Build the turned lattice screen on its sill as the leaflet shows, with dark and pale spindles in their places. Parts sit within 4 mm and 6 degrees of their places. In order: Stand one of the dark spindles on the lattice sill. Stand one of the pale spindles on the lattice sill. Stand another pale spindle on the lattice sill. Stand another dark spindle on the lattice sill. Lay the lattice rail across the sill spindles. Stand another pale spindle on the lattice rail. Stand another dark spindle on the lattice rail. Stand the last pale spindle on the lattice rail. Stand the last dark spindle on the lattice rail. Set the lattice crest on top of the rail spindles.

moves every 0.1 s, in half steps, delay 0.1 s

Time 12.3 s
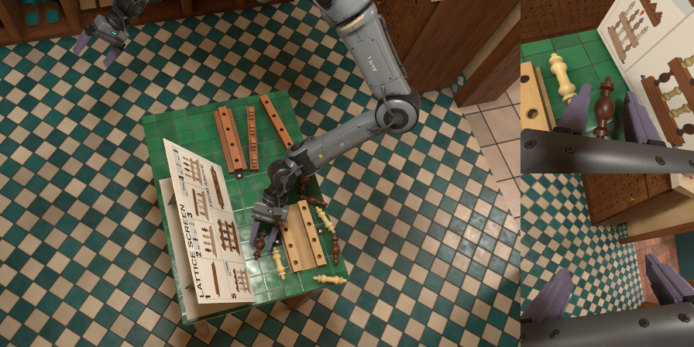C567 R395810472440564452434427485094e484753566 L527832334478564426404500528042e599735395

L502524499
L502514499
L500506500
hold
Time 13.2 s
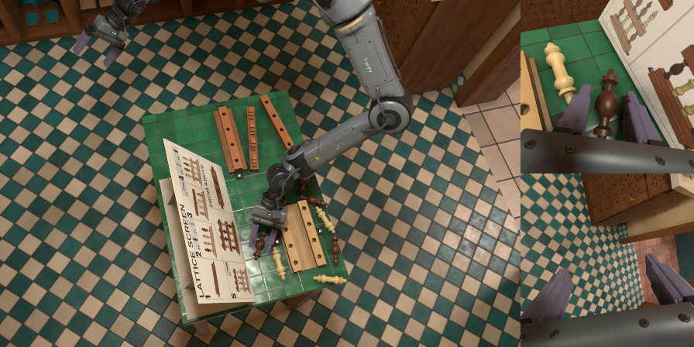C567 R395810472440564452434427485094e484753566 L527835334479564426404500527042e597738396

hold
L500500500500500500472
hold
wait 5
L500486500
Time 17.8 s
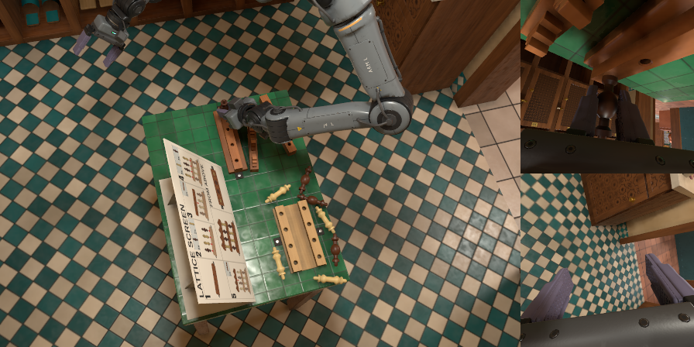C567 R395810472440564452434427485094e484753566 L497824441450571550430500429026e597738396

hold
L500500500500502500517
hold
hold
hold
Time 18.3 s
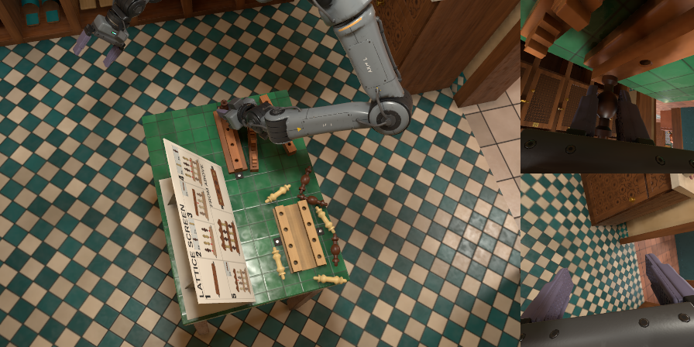C567 R395810472440564452434427485094e484753566 L497824441450571550429500429026e597738395

hold
hold
hold
hold
L506492494
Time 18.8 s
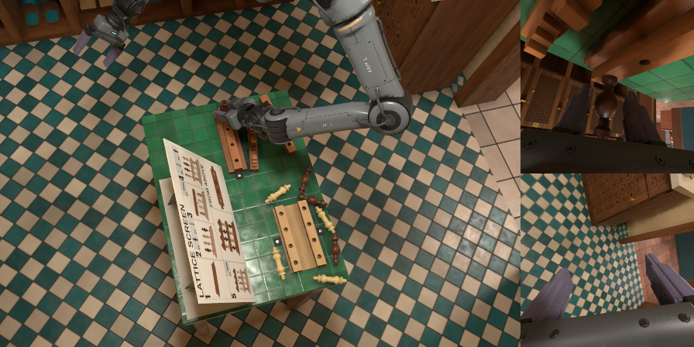C567 R395810472440564452434427485094e484753566 L497824441450571550429500429043e597738395

L514480484
L528466469496502505500
L539460457489506512500
L539472450476512522500
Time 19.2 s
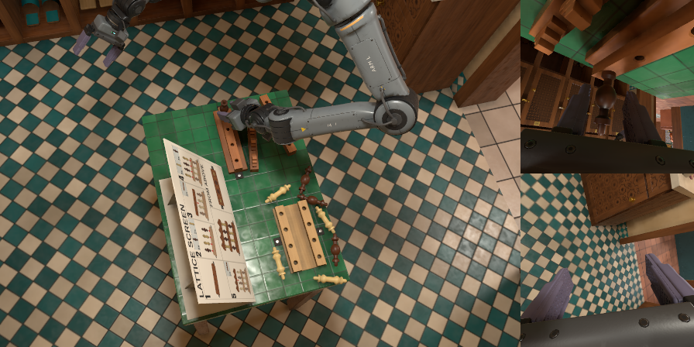C567 R395810472440564452434427485094e484753566 L502818436449571549428497430043e603728392

L537490449462516530494
L535498446451520535500
L539502441441524534500
L541504437436526530500
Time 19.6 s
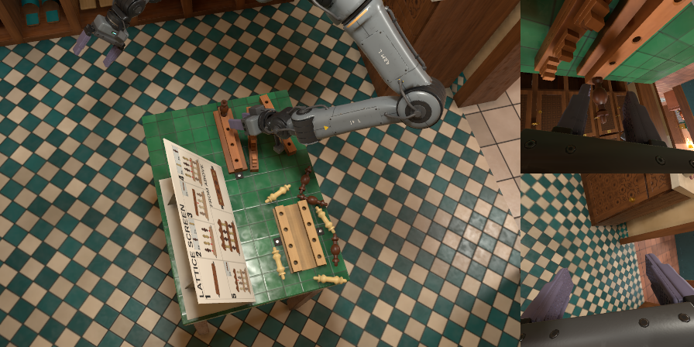C567 R395810472440564452434427485094e484753566 L510816424438571534425460448037e610715390

L540504440436524526500
L540504440434524519500
L542504439430524513500
L541504437431524507500
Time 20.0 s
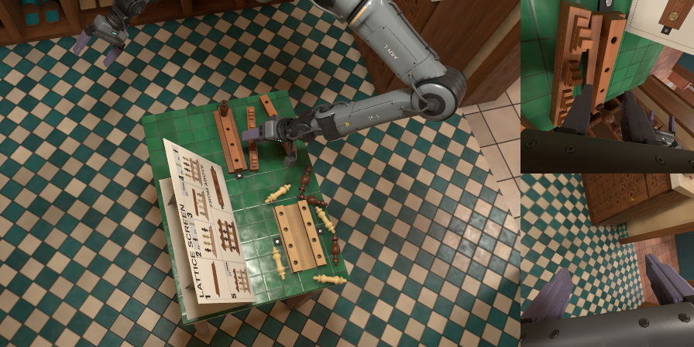C567 R395810472440564452434427485094e484753566 L519816410430571511428431492037e613707390

L541502437431526503500
L542502439431526496500
L545504439432524488500
L545504439433524483500
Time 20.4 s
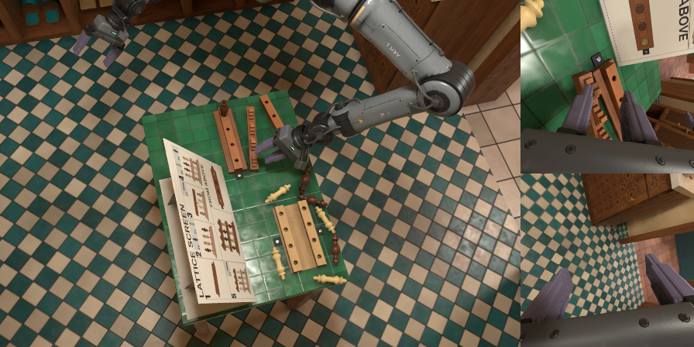C567 R395810472440564452434427485094e484753566 L529817396431571487431440541037e615703390

L546504441434524477500
L544502442439524474500
L540504447447522472500
L530510460462516477500
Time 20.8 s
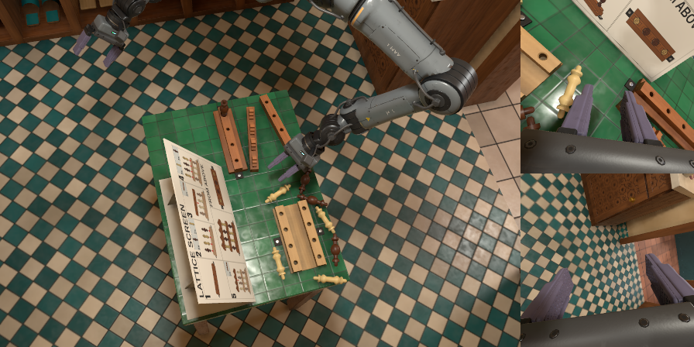C567 R395810472440564452434427485094e484753566 L539817383439571465435481574037e615703391

L519518477476510484500
L507522489488504491500
L502520496
hold
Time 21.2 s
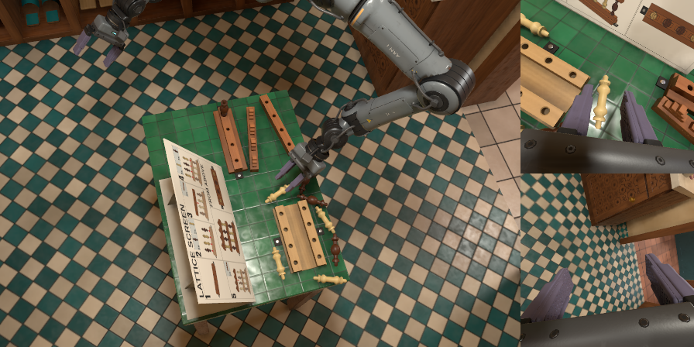C567 R395810472440564452434427485094e484753566 L543821378444571457439500580037e615707392

L500502500
hold
hold
L500510500498500501500
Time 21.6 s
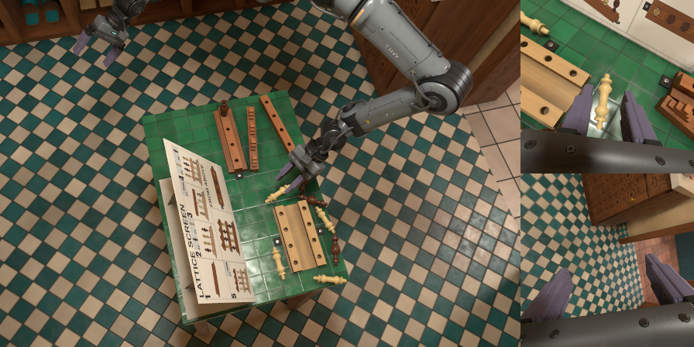C567 R395810472440564452434427485094e484753566 L543822378444571457439500579037e615707393

L500522500
L501536502499502503500
L500544500
L500540500
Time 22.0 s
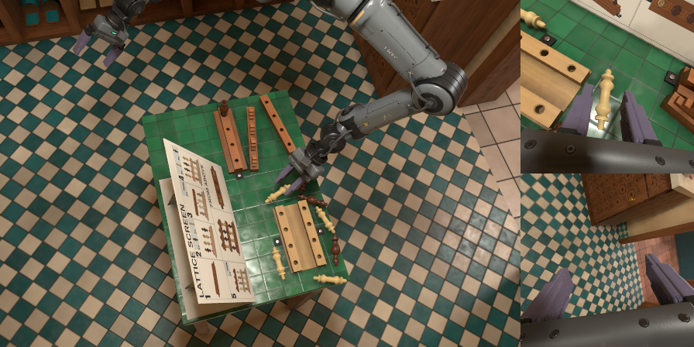C567 R395810472440564452434427485094e484753566 L543830378443570457440500580037e615714396

L499534498498500501500
L500524500
L500514500
L502506499
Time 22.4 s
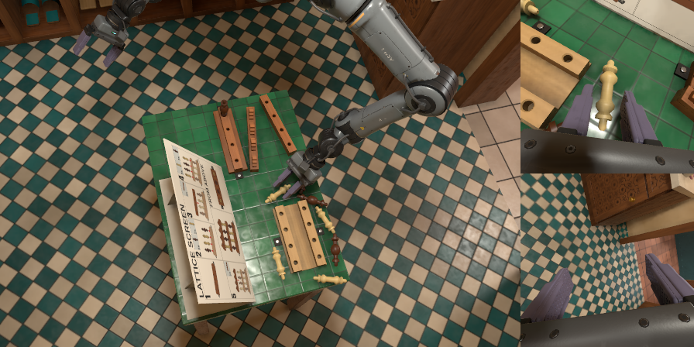C567 R395810472440564452434427485094e484753566 L543835378442569457440500580037e614719399

hold
hold
L500500500502500499463
hold
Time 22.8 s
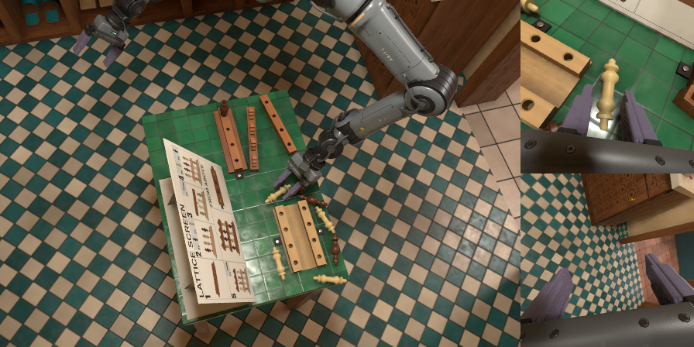C567 R395810472440564452434427485094e484753566 L543835378443570457440500580037e614719398

hold
hold
hold
hold
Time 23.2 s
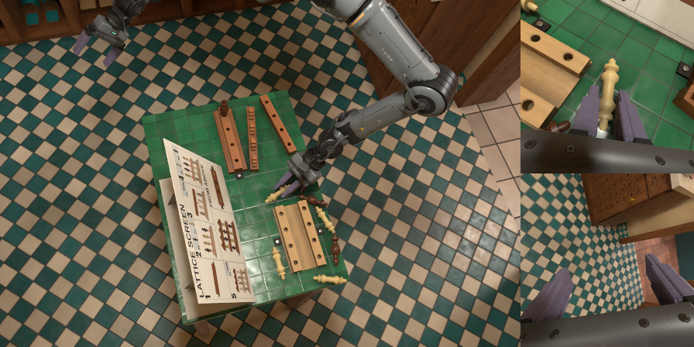C567 R395810472440564452434427485094e484753566 L543835378443570457440500580022e614719398

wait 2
L500486500
L499470503501500502500
L495456508506496506500
L486448516516490511500
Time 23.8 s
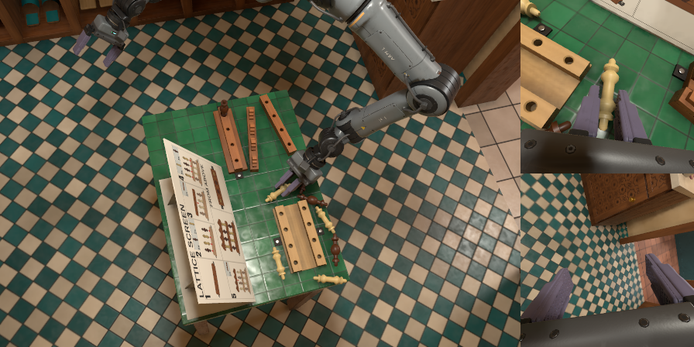C567 R395810472440564452434427485094e484753566 L543831378442570458440499580022e615714396

L473458529532482520500
L463476539546476528500
L457484548556472529500
L453482553564470527500
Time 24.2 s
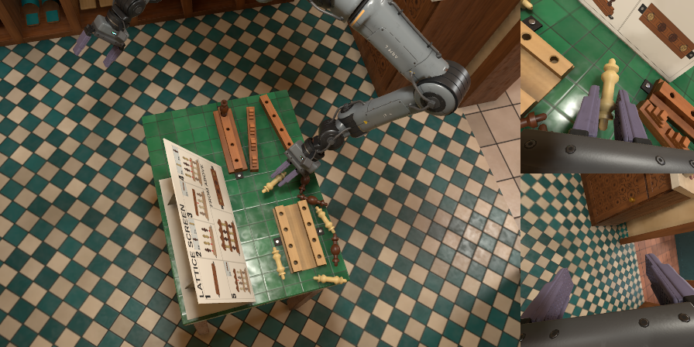C567 R395810472440564452434427485094e484753566 L536823385436570468431467565022e615709393

L453482553566468523500
L456482553566468520500
L456482553568468514500
L456482553569468509500
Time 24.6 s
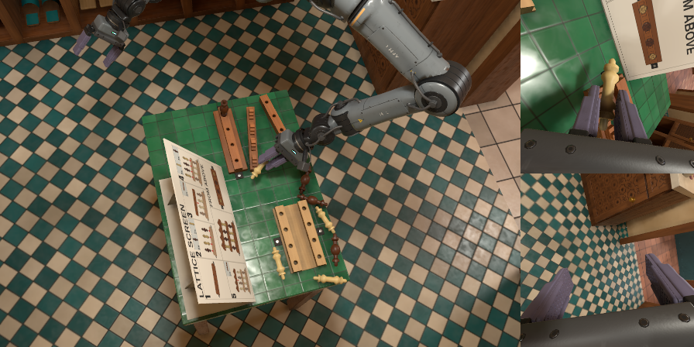C567 R395810472440564452434427485094e484753566 L526819397430570487429433520022e615708392

L454484552569466502500
L457484552570466499500
L456482553568466496500
L457482552566468489500
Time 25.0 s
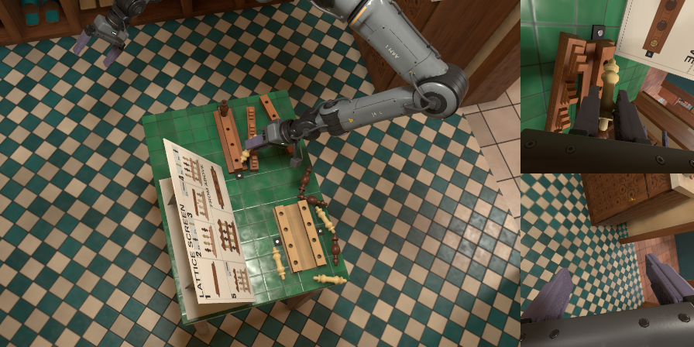C567 R395810472440564452434427485094e484753565 L516815409430571506432436465022e613710391

L457482552568468484500
L459482551566466481500
L461484550561468476500
L465488545554472476500
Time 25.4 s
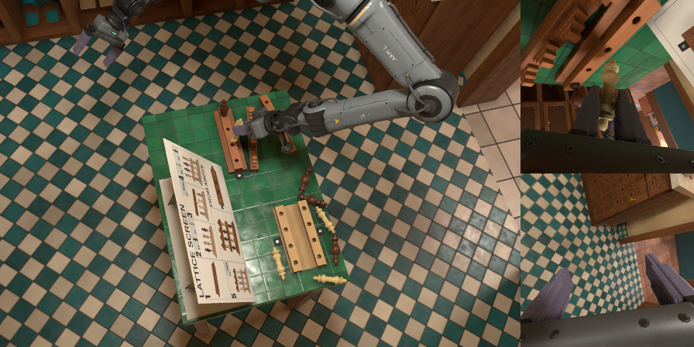C567 R395810472440564452434427485094e484753566 L506811421435572525440473425022e610716391

L475500532539480483500e480532498
L486514518523486488500
L495516508510494494500
L499514503
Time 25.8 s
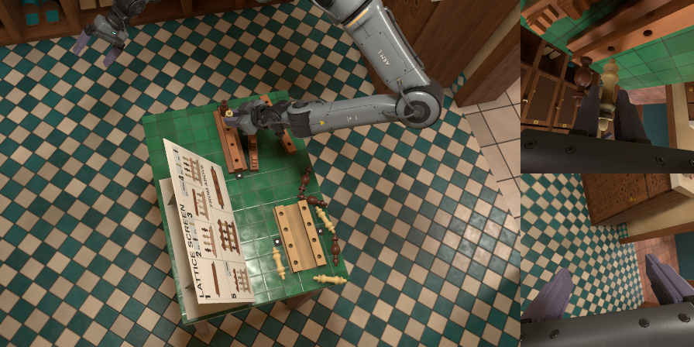C567 R395810472440564452434427485094e484753566 L501812427440572535450500413022e607723392

L500508500500500500500
hold
hold
L502504499
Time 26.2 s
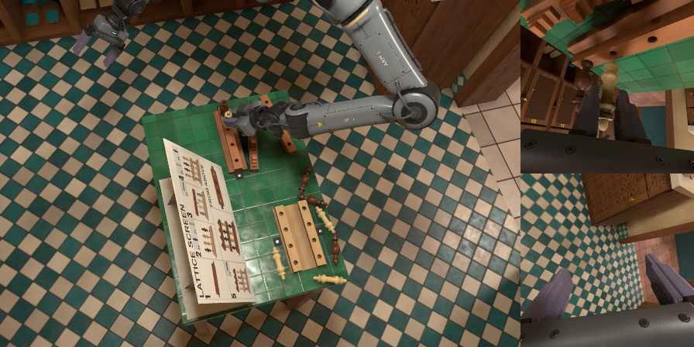C567 R395810472440564452434427485094e484753566 L501814427440572535450501413022e607723392

L502508499
L500512500
L500512500
L500512500
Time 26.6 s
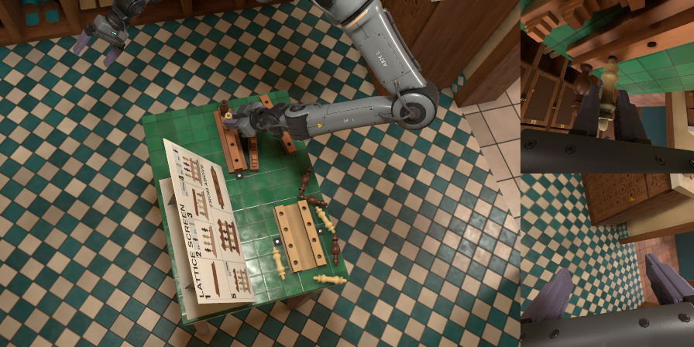C567 R395810472440564452434427485094e484753566 L501816427440572535450500413022e606725393

L502514499
L500514500
L500512500
L500508500
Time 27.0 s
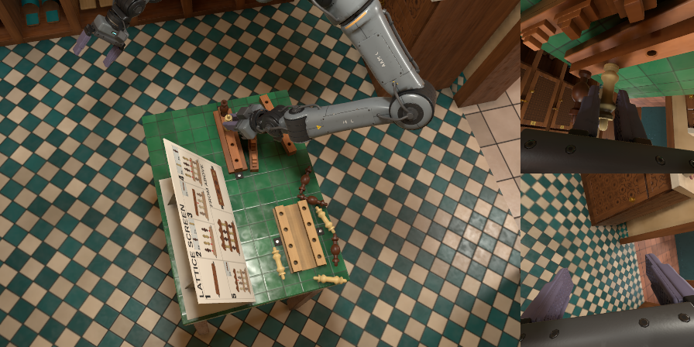C567 R395810472440564452434427485094e484753566 L502819427440572535450500413022e606727393

hold
hold
L500500500500502500520
hold
hold
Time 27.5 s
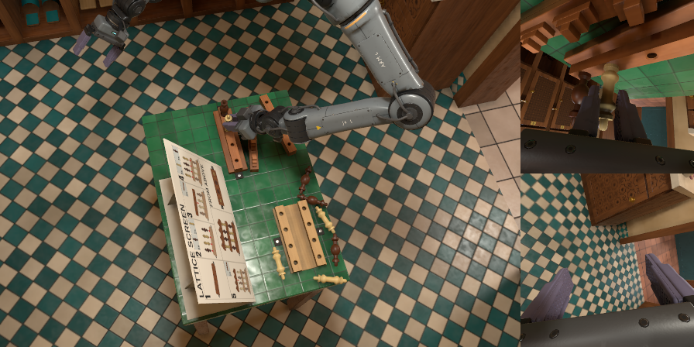C567 R395810472440564452434427485094e484753566 L502819427440571536449501414022e605727393

hold
hold
hold
hold
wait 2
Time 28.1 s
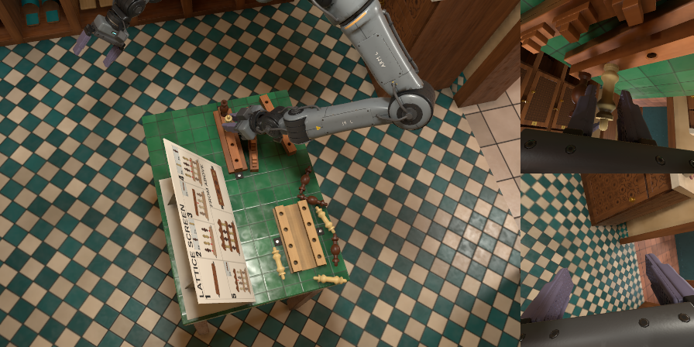C567 R395810472440564452434427485094e484753566 L502819427440571536449500414042e605727393

hold
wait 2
L508490495
L519480486498500501500
L534468467492498503500
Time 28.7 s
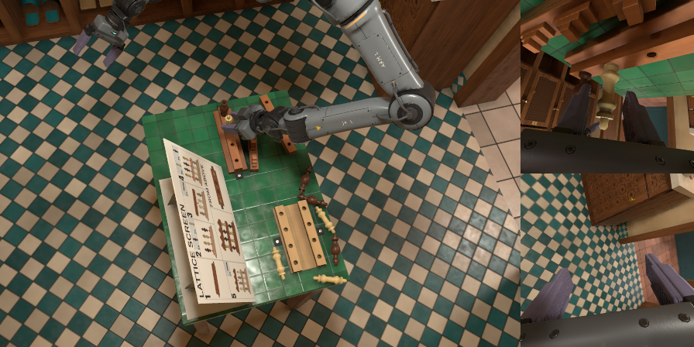C567 R395810472440564452434427485094e484753566 L503818426440571536449500414042e607723392

L541460449482498509500
L537474423463498516500
L530496401445498518492
L528506389435496512500
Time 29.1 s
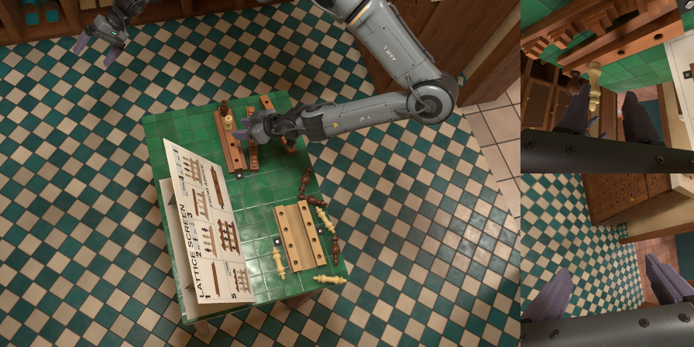C567 R395810472440564452434427485094e484753566 L511811412433572519451478416042e612708389

L528508379427496503500
L532510377424496491500
L535512377425494481500
L536512379430494470500
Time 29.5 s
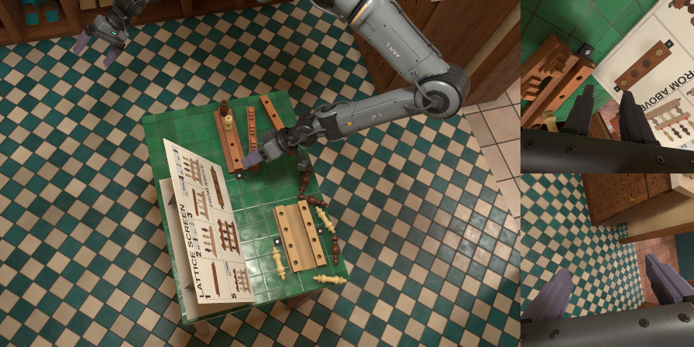C567 R395810472440564452434427485094e484753566 L518813386434572478452437439034e614708391

L538510380434494458500
L540510379441496447500
L542512382452494438500
L543510384462494432500
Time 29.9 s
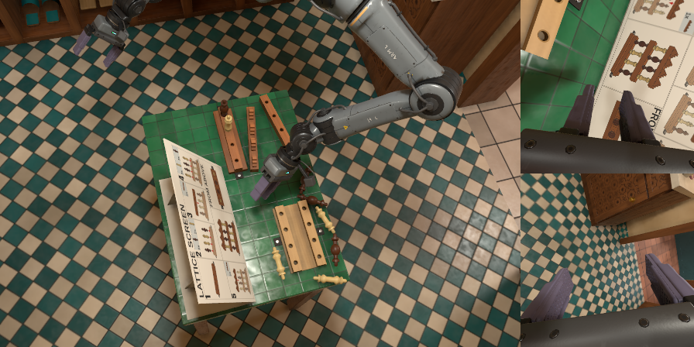C567 R395810472440564452434427485094e484753566 L527815359460571442430436469034e612716393

L544510388474494427500
L544510393485494427500
L540510402496494429500
L531512424503494444500
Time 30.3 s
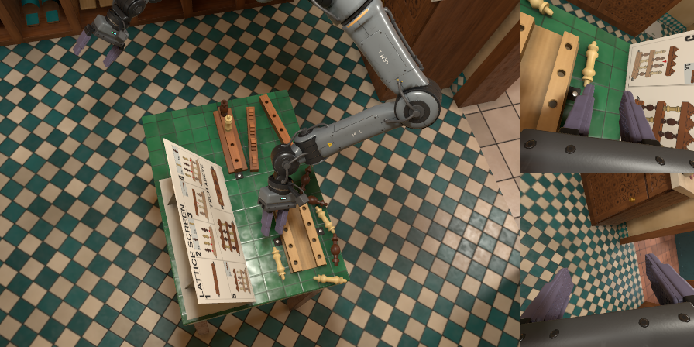C567 R395810472440564452434427485094e484753566 L536818335502570429406477475034e604726391

L518518453506496464500
L511522479504498483500
L503520493501500494500
L501512497
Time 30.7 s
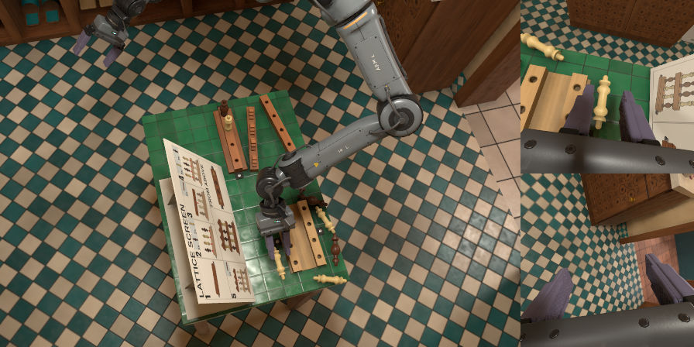C567 R395810472440564452434427485094e484753566 L540821326520570431404500472034e598731390

hold
hold
hold
L499510503
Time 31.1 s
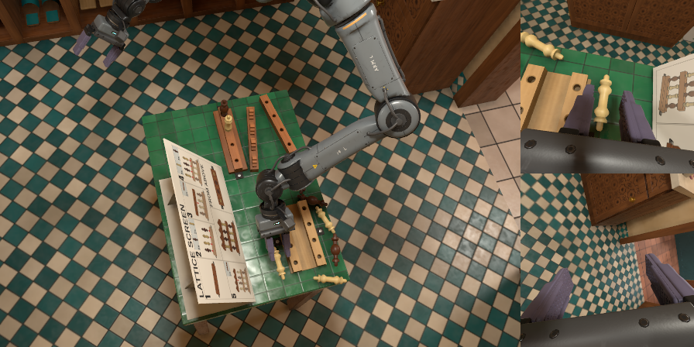C567 R395810472440564452434427485094e484753566 L540822325520570431404500472034e598732390

L499522503
L498536501
L498542501497498499500
L499540503
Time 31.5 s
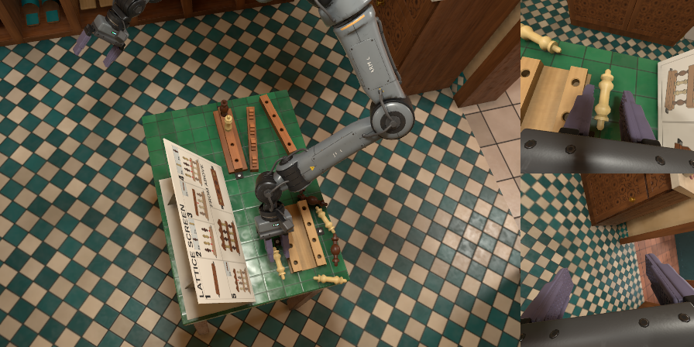C567 R395810472440564452434427485094e484753566 L540830326521569431404500472034e594735390

L500534500500500500500
L500524500
L500514500
hold
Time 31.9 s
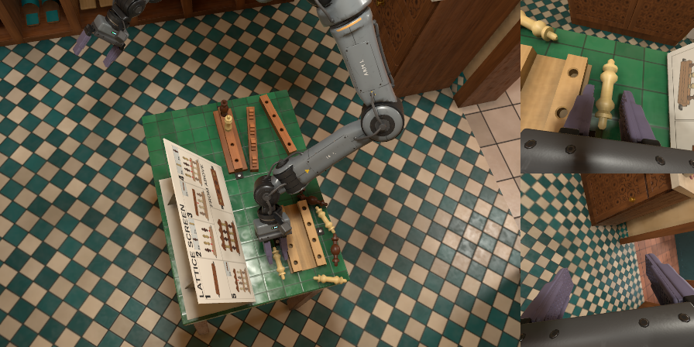C567 R395810472440564452434427485094e484753566 L540835326521569431404500472034e591738391

L500502500
L500500500500500500466
L500500500
hold
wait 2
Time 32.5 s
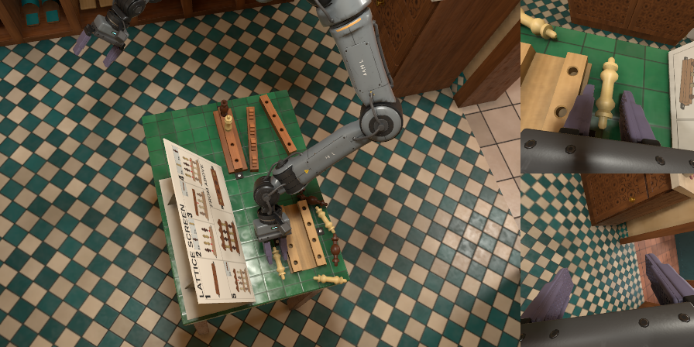C567 R395810472440564452434427485094e484753566 L540836326521569431404500472032e591738391

hold
hold
hold
L500486500
L499470503499500503500
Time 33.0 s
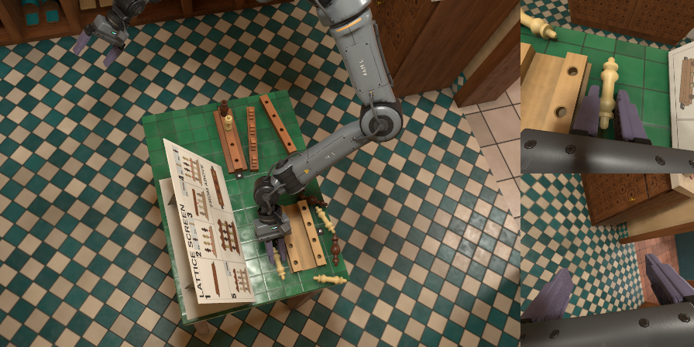C567 R395810472440564452434427485094e484753566 L540835326521569431404500472022e592738391

L494454513497500511500
L486446527495500522500
L474458554496498543500
L463474577497496560500
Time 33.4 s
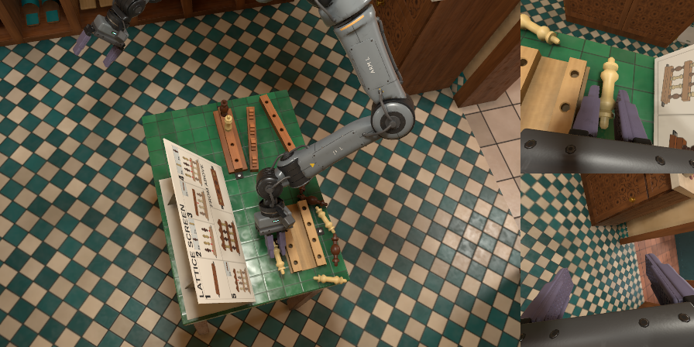C567 R395810472440564452434427485094e484753566 L537825330511570429405486472022e600730391

L456482593504496571500
L453480599513496574500
L453480602524496572500
L452480605533496569500
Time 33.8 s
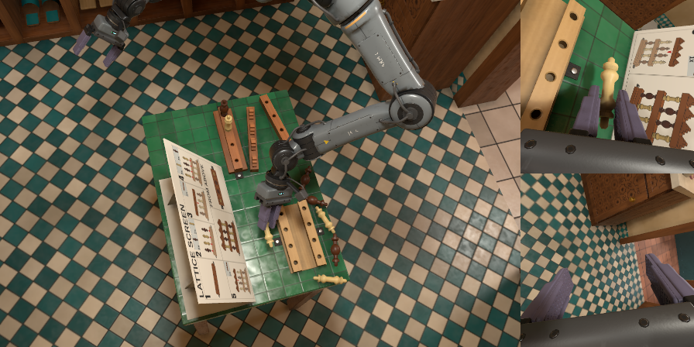C567 R395810472440564452434427485094e484753566 L528820352476571434426442465022e609723394

L453480607545496564500
L456482607552496557500
L457482609560496547500
L459482612566496539500
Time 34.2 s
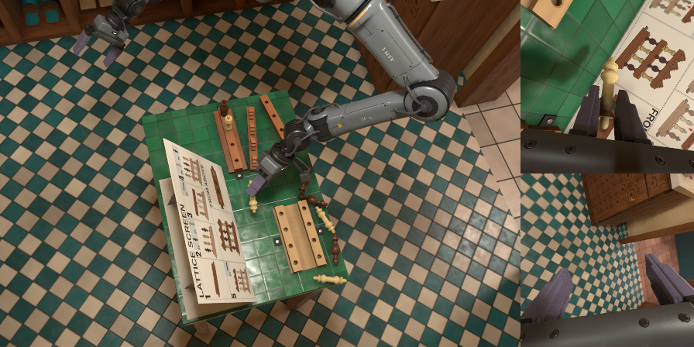C567 R395810472440564452434427485094e484753566 L518816375444571457459432440022e613714393

L459480612572496528500
L462482613574496520500
L467484605571496508500
L470486596566496499500
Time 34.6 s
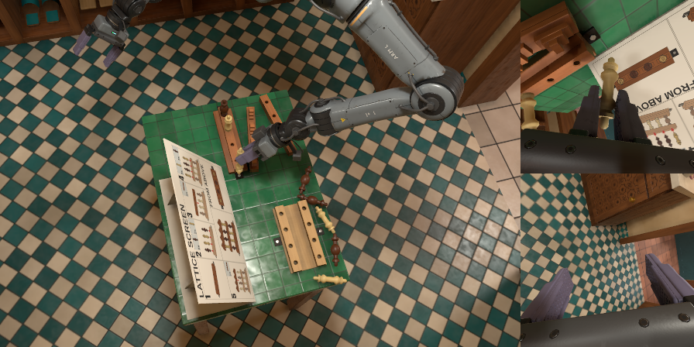C567 R395810472440564452434427485094e484753566 L509811400431572494474467409022e613711391

L479500569549498496500
L489514542530500495500
L495518519514500496500
L499516506
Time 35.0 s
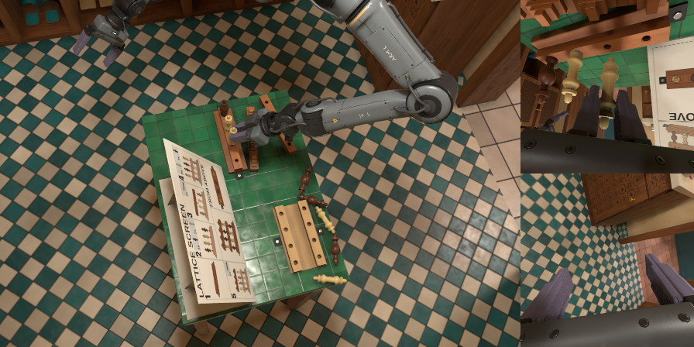C567 R395810472440564452434427485094e484753566 L505812414432572516475498403022e611715391

hold
hold
hold
L499504498
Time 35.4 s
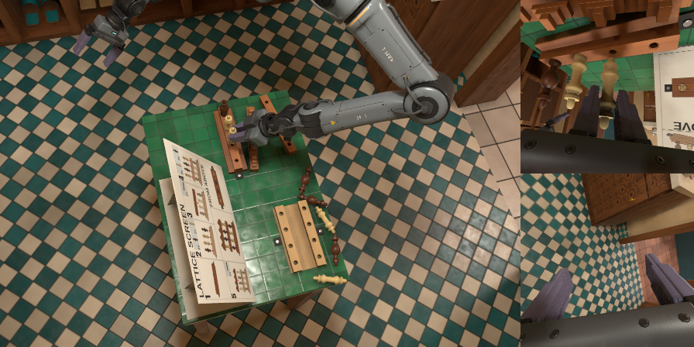C567 R395810472440564452434427485094e484753566 L505813414433572516475498403022e611716392

L499508498498498501500
L502512499
L503514501500498500500
L500514500
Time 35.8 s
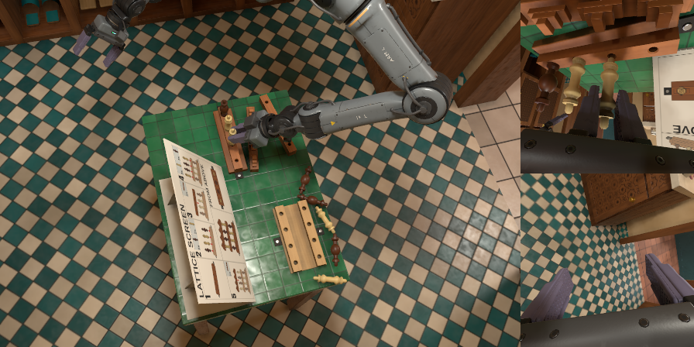C567 R395810472440564452434427485094e484753566 L505816414432572515476498403022e611718393

L499512498
L499512498
L500512500
L500508500
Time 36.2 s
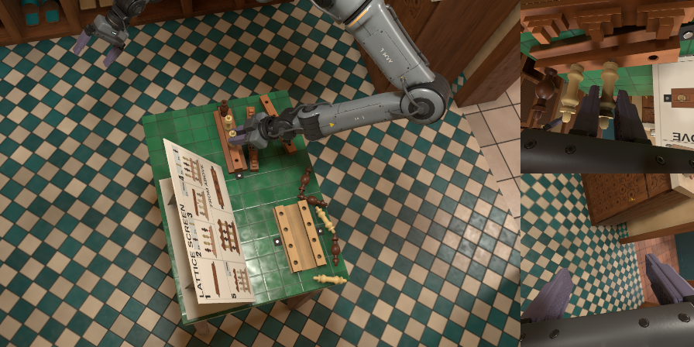C567 R395810472440564452434427485094e484753566 L505818414432572515476498403022e610720394

hold
hold
L500502500500500500520
hold
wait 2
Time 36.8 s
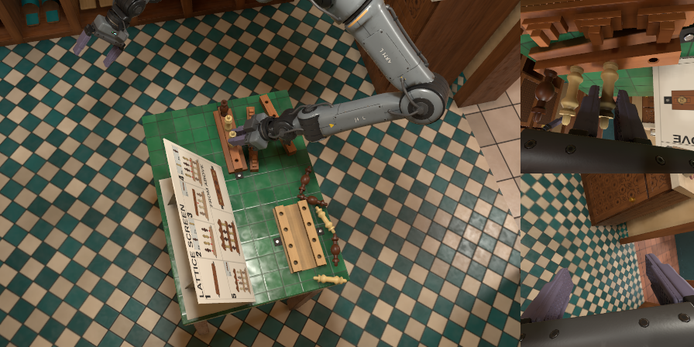C567 R395810472440564452434427485094e484753566 L505819414432572515476498403028e610720394

hold
hold
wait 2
L510488496
L522478494
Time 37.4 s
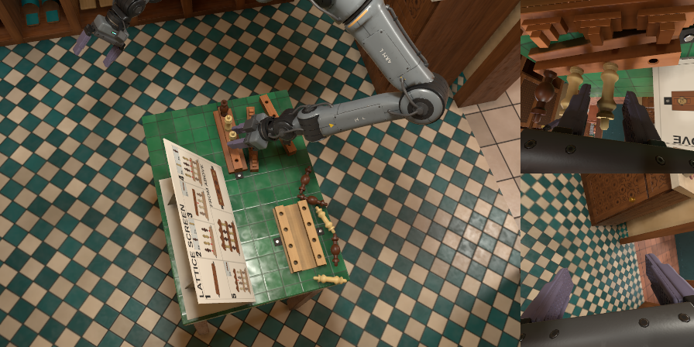C567 R395810472440564452434427485094e484753566 L505819414432572515476498403042e611719393

L544466480491502501500
L561462465479504501500
L569476441462510500500
L570496419445514499500
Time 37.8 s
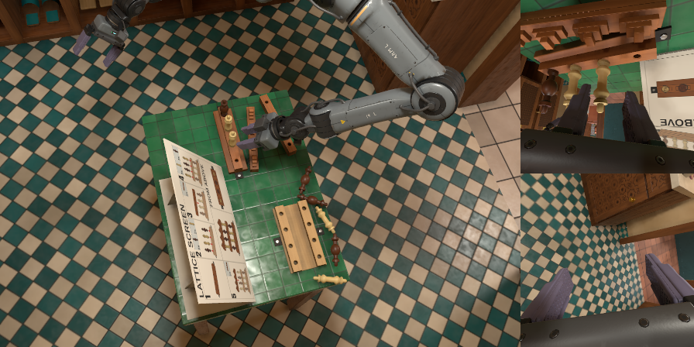C567 R395810472440564452434427485094e484753566 L516811407432573508474487404042e614703389

L573506405435518493500
L579510399431520487500
L581512396432520478500
L584512396434520470500
